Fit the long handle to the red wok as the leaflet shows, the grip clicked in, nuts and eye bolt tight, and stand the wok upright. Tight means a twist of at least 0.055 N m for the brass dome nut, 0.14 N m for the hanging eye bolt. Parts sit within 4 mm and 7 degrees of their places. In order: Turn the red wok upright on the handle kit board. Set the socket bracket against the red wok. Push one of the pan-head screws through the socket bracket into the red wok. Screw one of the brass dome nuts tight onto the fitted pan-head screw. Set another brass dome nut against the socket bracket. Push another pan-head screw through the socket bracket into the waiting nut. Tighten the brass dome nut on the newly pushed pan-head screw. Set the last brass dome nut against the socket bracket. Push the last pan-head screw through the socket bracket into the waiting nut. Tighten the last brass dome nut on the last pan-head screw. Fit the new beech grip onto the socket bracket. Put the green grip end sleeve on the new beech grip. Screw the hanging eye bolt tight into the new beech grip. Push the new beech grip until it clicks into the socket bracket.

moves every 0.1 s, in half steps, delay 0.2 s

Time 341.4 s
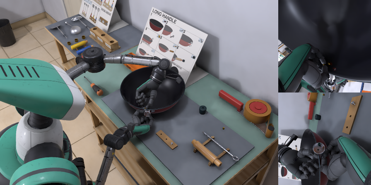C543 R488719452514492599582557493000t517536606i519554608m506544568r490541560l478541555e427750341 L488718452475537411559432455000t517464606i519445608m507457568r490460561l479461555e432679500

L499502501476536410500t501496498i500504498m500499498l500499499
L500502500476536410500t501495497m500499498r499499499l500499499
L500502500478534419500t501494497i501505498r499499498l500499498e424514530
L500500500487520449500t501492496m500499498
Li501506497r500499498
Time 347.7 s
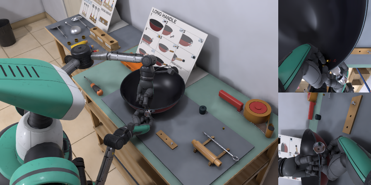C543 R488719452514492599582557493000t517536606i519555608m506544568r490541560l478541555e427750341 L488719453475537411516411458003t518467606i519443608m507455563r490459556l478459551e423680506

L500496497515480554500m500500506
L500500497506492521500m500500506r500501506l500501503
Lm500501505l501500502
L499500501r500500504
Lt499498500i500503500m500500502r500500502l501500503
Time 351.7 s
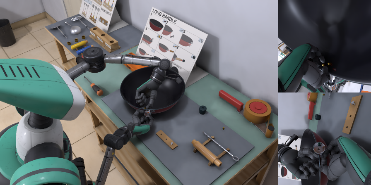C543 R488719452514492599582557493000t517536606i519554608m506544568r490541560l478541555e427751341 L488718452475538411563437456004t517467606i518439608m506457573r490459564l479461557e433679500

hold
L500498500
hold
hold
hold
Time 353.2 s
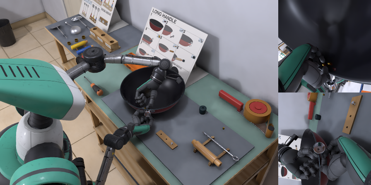C543 R488719452514492599582557493000t517536606i519554608m506544568r490541560l478541555e427751341 L488718452475538411564437456004t517467606i518439608m506457574r490459566l479461559e433679500

Li500505500
Lt500503499i500501499
Lt501500498i501503498m500500499r500500498l500500499
L499500499t501496497i501505496m500500497r500500497l501500497
hold
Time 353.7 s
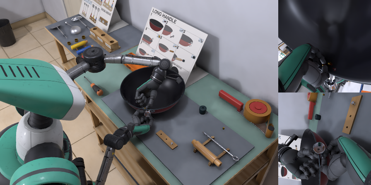C543 R488719452514492599582557493000t517536606i519554608m506544568r490541560l478541555e427751341 L488718452475538411564437456000t517464607i518444609m506457574r490459566l479461559e433679500

Lt500494498i501507497m500500497r500500497l501499497
Lt500497499i501505498m500500497r500500497l501499498
L499500499495506483500t500498499i501503498m500500497r500500497l500500498
L499500499485522449500m500500497r500500497l500500498
L499502501478534422500m500500497l500500498
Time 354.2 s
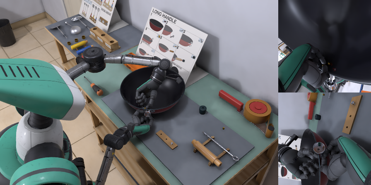C543 R488719452514492599582557493000t517536606i519554608m506544568r490541560l478541555e427751341 L488718452475538411564437456000t518464606i519445608m506457569r490459562l479460556e433679500

L499502501477536412500t500497499i500503498m500499498r500499498e421506547
L500502503476536410500t500496499i500504499m500499498l500499499
L501500501474536409500t501495498i501505498m500499498r499499498l500499499
L501502501480530426500m500499498l500499499
L499500501491516462500t501493497i501506497r500499498l500499499
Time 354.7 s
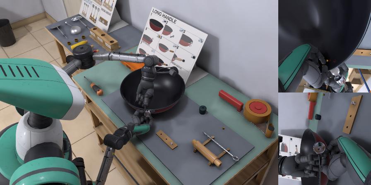C543 R488719452514492599582557493000t517536606i519555608m506544568r490541560l478541555e427750341 L488719452475537411498407462000t518464606i519445607m506456565r490459559l479460553e417681510

L500500500498504489500t500492496i501506496l500499499
Lt500493497i501505497m500500499
Lt499496498i500503498r499499499l500500499
hold
Lt499497499i500502499m500500501l501500500
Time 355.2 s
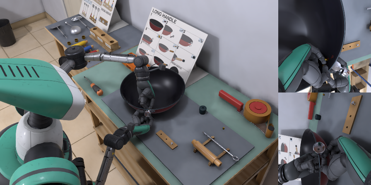C543 R488719452514492599582557493000t517536606i519555608m506544568r490541560l478541555e427750341 L488719453475537411462411474000t518464606i519446608m506455563r490458557l478458551e408684513

L499500501t500499500i500501500r501500500l500500501
L500500503501496507500t500501500i501500500m500500501
L499500501510484537500i500499500m500500499
L499498499519472570500t500502500i500497500m500500499e566478476
L500496497524464587500t501503500i500496500
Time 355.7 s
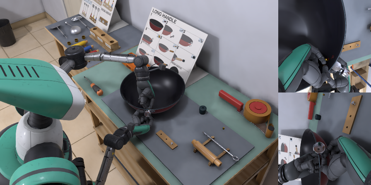C543 R488719452514492599582557493000t517536606i519555608m506544568r490541560l478541555e427750341 L488719453475537411464411473000t518465607i519446608m506455564r490457556l478458551e408683513

L500496497526462591500t500503500
L499496496526464591500t500501500i500497500m500501505r500502504l500500501
L500496497523466586500t499499500i499498500m500501506r499501504l501502505
L500496497515478554500i499498500m500500506r499500505l501501503
Lm500500506r500501505l501502505
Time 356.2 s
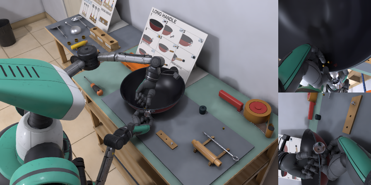C543 R488719452514492599582557493000t517536606i519554608m506544568r490541560l478541555e427750341 L488718453475537410542421456005t518468606i519441608m506456564r491458557l478458552e427679504

Lm500500505r500501505l500501504
Lm500500502r500501503
Lm500500502r500500502
hold
hold
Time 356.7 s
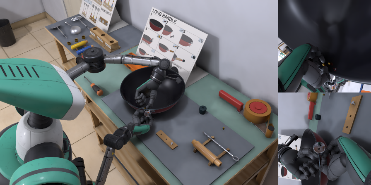C543 R488719452514492599582557493000t517536606i519554608m506544568r490541560l478541555e427750341 L488718452475537411564437456004t518467606i518439608m506456573r490460565l478461559e433679500

hold
hold
hold
hold
hold
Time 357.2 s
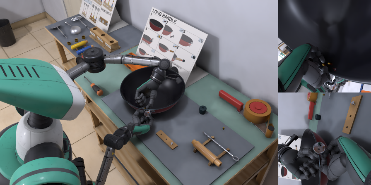C543 R488719452514492599582557493000t517536606i519554608m506544568r490541560l478541555e427750341 L488718452475537411563437456004t518467606i518439608m506456574r490460566l478461559e433679500

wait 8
Lt500496500i500504500
L500500500t500495500i500505500
Li501505500
Li501505500
Lt500502499i500501499
Lt500499498i500503498m500500499r500500499l501500499
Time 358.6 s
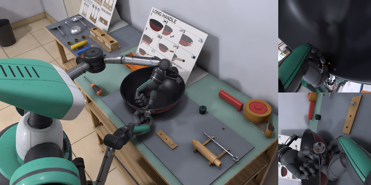C543 R488719452514492599582557493000t517536606i519554608m506544568r490541560l478541555e427750341 L488718452475537411563437456000t518463606i518443608m506456574r490460566l478461559e433680500

Lt501495496i501505496m500500497r500500497l501500497
Li501506496
Li501507497m500500497r500500497
Lt500496499i501505498m500500497r500500497l501499498
L500500500496504490500t500498499i501503499m500500497l501499498
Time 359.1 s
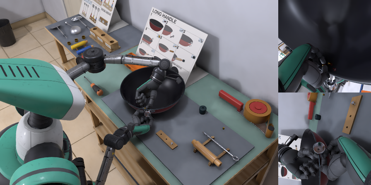C543 R488719452514492599582557493000t517536606i519554608m506544568r490541560l478541555e427750341 L488718452475537411563437456000t518464605i519445607m507456571r490460563l479461557e433680500

L500500500487518457500m500500497r500500497l500500498e467494526
L500502500480530426500m500500497l500500498
L499500501477536412500t500497499i500504498r500499498l500499498
L499500501477538409500t500496499m500499498
L500502500474538409500t501495498i501505497m500499498r499499498l500499499
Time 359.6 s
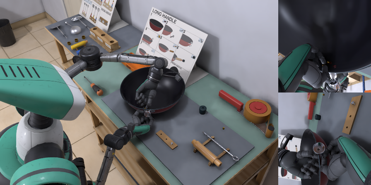C543 R488719452514492599582557493000t517536606i519554608m506544568r490541560l478541555e427751341 L488719452475537410537418456000t518464606i519445608m507456567r490460559l479460554e427679504

L501502501477532420500t501494497m500499498r499499498l500499499e423514529
L500500503489518453500t501493497i501506497m500500498
Lt501491496r500499499l500500499
Lt500493497i501505497m500500499r500499499l500500499
Lt500495497i501503498
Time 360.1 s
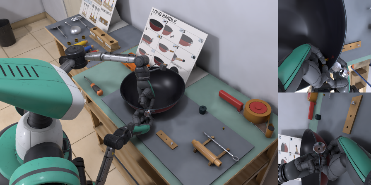C543 R488719452514492599582557493000t517536606i519555608m506544568r490541560l478541555e427750341 L488719453475537411463411473000t518465606i519446608m507455564r490458557l478458552e408683513

Lt500497499
Lt500499500i500501500
L501500501502496511500t500501500i499499500r500501500l500500501
L500498500511482544500t500502500i499498500
L500498497519468576500t500503500i500497500
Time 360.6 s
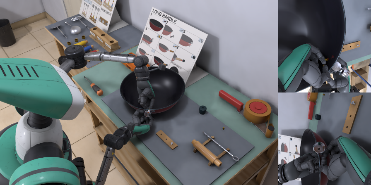C543 R488719452514492599582557493000t517536606i519555608m506544568r490541560l478541555e427750341 L488719453475538411462411473000t518465607i519446608m507455563r490457556l478458551e408683513

L499498496523462588500t500503500i500496500m500500501r500500501
L499498496526464591500t500501500i500495500m500501504r500501502l501502502
L499496499526464591500t499499500i499497500m500500506r500501506l500501502
L500496497523468580500i499498500m500500506r500500505l501503504e566490454
L500496497514482547500m500500506r500500503l501501505
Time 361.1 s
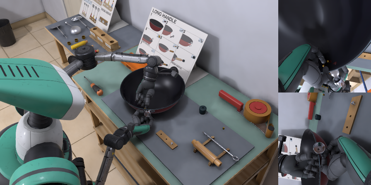C543 R488719452514492599582557493000t517536606i519555608m506544568r490541560l478541555e427750341 L488718452475537410537418456005t518468607i519440608m507456565r490459558l478459553e428680503

Lm500500502r500500502
Lm500500502r500500502l500499503
Lm500500502r500500502l500500502
Lr500500502
L500500500
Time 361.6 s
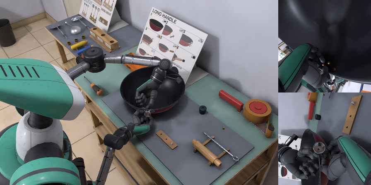C543 R488719452514492599582557493000t517536606i519554608m506544568r490541560l478541555e427750341 L488718452475538411564437456004t517467607i518439608m507456571r490459564l479461558e433679499

Lm499500501r500500501
Lr500501501
hold
Lm500500501
hold
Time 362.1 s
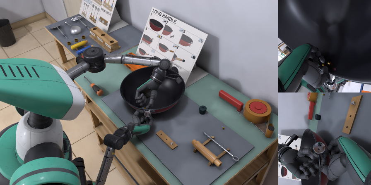C543 R488719452514492599582557493000t517536606i519554608m506544568r490541560l478541555e427750341 L488718452475537411563437456004t517467607i518439608m506456573r490459565l479461559e433679499

hold
Lt500495500i500505500
hold
Li501505500
Li501505500
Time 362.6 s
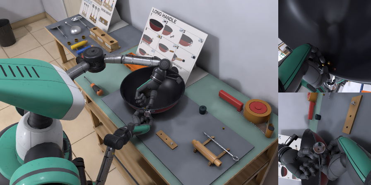C543 R488719452514492599582557493000t517536606i519554608m506544568r490541560l478541555e427750341 L488718452475537411563437456001t517465607i518441608m506456574r490460566l479461559e433679499

Lt500502499i500502499
L499500499t501499497i501503497m500500498r500499498l500500498
Lt501495496i501505496m500500497r500500497l501500497
Lm500500497r500500497
Lt501494497i501506497m500500497r500500497l501499497
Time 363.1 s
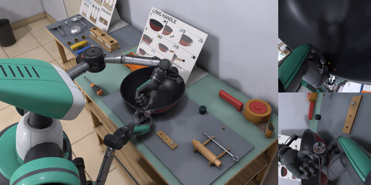C543 R488719452514492599582557493000t517536606i519554608m506544568r490541560l478541555e427750341 L488718452475537411563437456000t518464606i519445607m506456573r490460565l478461558e433679500

Lt500496499i500504499m500500497r500500497
L500500500492510477500t500497499i500503499m500500497r500500497l500500498
L500500500483524441500m500500497r500500497l500500498
L499502501477534417500m500500497r500499498l500499498
L499502501476536410500m500500497
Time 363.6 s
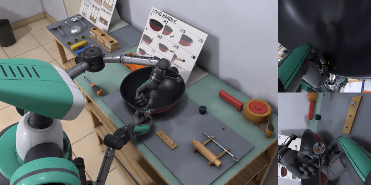C543 R488719452514492599582557493000t517536606i519554608m506544568r490541560l478541555e427750341 L488718452475537411553428455000t518464606i519445608m506456568r490460560l479460554e432679501

L500502500476536410500t501496498i501504498m500500497r500499498l500499499e417512543
L501502501476536410500t501495497i501505497l500499498
L500502503484528433500t500494497m500499498r500499498
L499500501492512469500t500492496i501506497
Lr499499499
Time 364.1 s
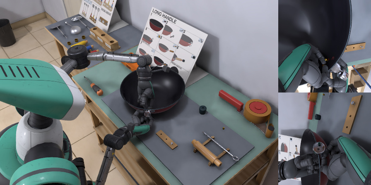C543 R488719452514492599582557493000t517536606i519554608m506544568r490541560l478541555e427751341 L488719452474537411470409471000t518465606i519445607m506456564r490459557l478459552e412682512

Lt500491496r499499499
Lt500494497i501504498
L501500501t500497499i500502499
Lt500501500i500500499r501501500
L501500501505490523500i500499500
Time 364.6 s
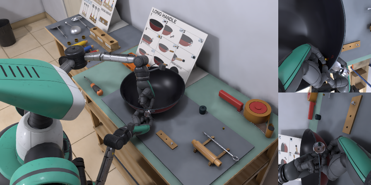C543 R488719452514492599582557493000t517536606i519554608m506544568r490541560l478541555e427751341 L488719453475537411463411473000t518464606i519445608m506455563r490458556l478458551e408683513

L500500500515476557500t500502500i500498500
L500498497523466583500t500503500i500497501
L499498496526464591500e583476460
L499496496526464591500t500501500i499496500m500501505r500501504l500501501
L499494499526464591500t500499500m500502507l500502505
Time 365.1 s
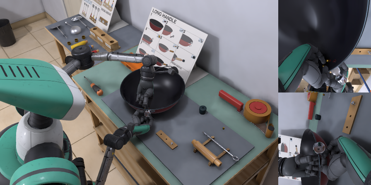C543 R488719452514492599582557493000t517536606i519554608m506544568r490541560l478541555e427751341 L488719452475537410518411458004t518468606i519443608m506455563r491459556l478458551e422680507

L499496499519472567500m500502508r499501507l500501504
L500498497510488531500m500500506l500501503
L499500499503498509500r500500504l501502503
Lr500500502
Lm500500502r500500502l501501502
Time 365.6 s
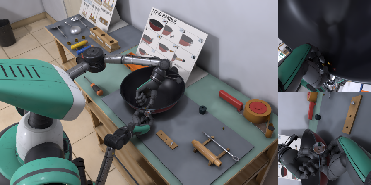C543 R488719452514492599582557493000t517536606i519554608m506544568r490541560l478541555e427751341 L488718452475538411564437455004t518467606i518439608m506457572r490460563l478460555e433679500

Ll500500501
L500498500
Ll500499501
hold
Rt501502499i500498500 Lt500497500i501504500l500499501
Rt500501500i500499500 L499500501t500495500i501505500
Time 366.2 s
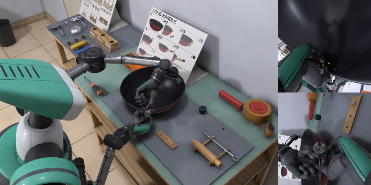C543 R488719452514492599582557493000t517536606i519554608m506544568r490541560l478541555e427751341 L488718452475537411564437456004t518467606i518439608m506457574r490460566l479462558e433679499

Rt500499500i500501500 Li501505500
Rt500498500i500502499 Li500505500
Lt500503499i500501499
Rt500499500i500502500m500500501r500500501 Lt500500498i500503498m500500499r500500499l500500499
Rt500501500i500502500m500500502r500500502l500499502 Lt500496497i501504497m500500497r500500497l501500497
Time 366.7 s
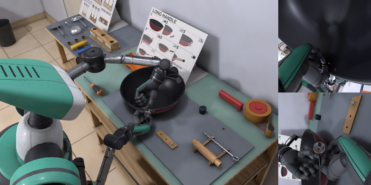C543 R488719452514492599582557493000t517535606i519555608m506544568r490541560l478541555e427751341 L488718452475537411564437456000t518463607i519444608m506457574r490460566l479461559e433679500

Rm500499504l501498503 Li501505498
Rr500500502 Lt500497499i500503499m500500497r500500497l501499497
Rm500499503r500500502l500500502 Li500503499m500500497r500500497l500500498
Rm500500502r500500502 Lm500500497l500500498
Rr500500502l500500501 Lm500500497r500499497l500500498
